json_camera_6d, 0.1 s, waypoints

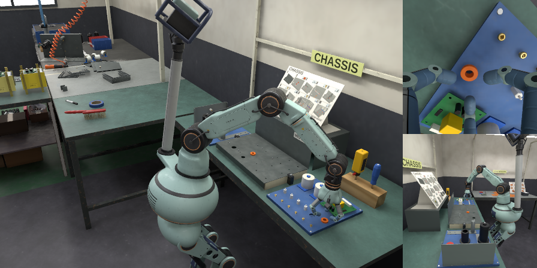R 523 344 1390, 0 89 46, -54 -38 75, 42, tips 0 -29 132, 25 15 132, -25 14 133. Base. Camera 961, 0 -89 -45
{"arm": {"position": [0.523, 0.344, 1.390], "rotation": [-0.839, 0.244, -0.486, -0.543, -0.384, 0.746], "gripper": 0.042, "thumb": [0.000, -0.029, 0.132], "index": [0.025, 0.015, 0.132], "middle": [-0.025, 0.014, 0.133]}, "base": [0.000, 0.000, 0.000]}

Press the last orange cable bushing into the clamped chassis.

{"arm": {"position": [0.523, 0.352, 1.393], "rotation": [-0.840, 0.244, -0.485, -0.543, -0.384, 0.747], "gripper": 0.042, "thumb": [0.000, -0.029, 0.132], "index": [0.025, 0.015, 0.132], "middle": [-0.025, 0.015, 0.133]}, "base": [0.000, 0.000, 0.000]}
